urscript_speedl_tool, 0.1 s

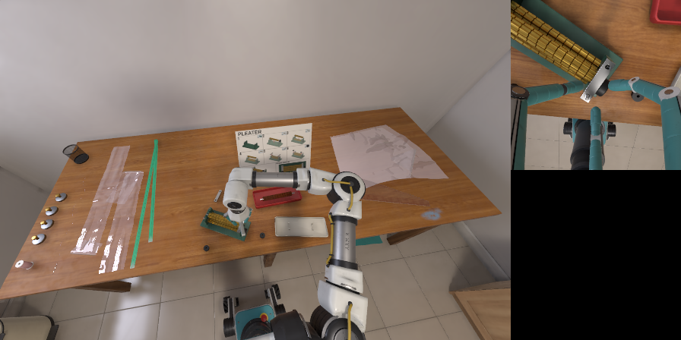R -67 854 294, 0 100 0, 97 0 -26, 39, tips 0 -26 199, 23 13 199, -22 13 200. Camera 1763, 0 82 58, 100 0 0

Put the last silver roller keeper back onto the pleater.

speedl(in_tool([0.113, -0.134, -0.042, 0.00, 0.00, 0.00]), a=5)
rq_move(197)
set_thumb([0.000, 0.000, 0.000])
set_index([0.000, 0.000, 0.000])
set_middle([0.000, 0.000, 0.000])
